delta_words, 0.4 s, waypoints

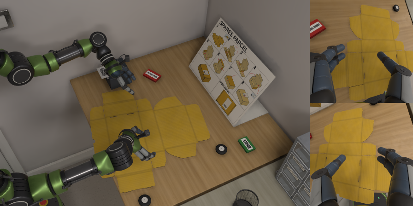R -34 1214 769, 48 79 38, 36 21 -91, 76, tips 0 -47 146, 12 46 147, -12 46 147. L -105 1214 1076, 60 79 -13, 7 -21 -97, 77, tips 0 48 146, 12 -46 147, -12 -46 147. Base. Camera 2121, 0 78 63, 100 0 0

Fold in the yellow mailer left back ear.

R right 1 down 62 open 1t500500500i500500500m500500500 L down 62t500499500i500500499m500500499 B500500500
